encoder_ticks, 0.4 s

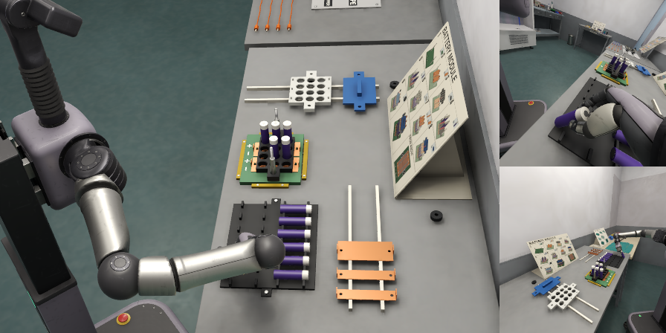R joints 102 113 71 98 -50 -90 -57, 249 -387 66, -38 32 -87, 64 77 0, 9, tips 12 25 104, 13 57 106, 5 36 59, -8 34 53. Torso joints 759. Base. Camera -195 -1310 1263, 36 65 -67, 82 -56 -9
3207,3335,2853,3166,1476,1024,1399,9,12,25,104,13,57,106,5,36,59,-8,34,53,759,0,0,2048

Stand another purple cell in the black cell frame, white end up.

3213,3339,2892,3189,1476,1010,1447,0,13,37,102,14,45,102,5,37,55,-8,34,50,759,0,0,2048
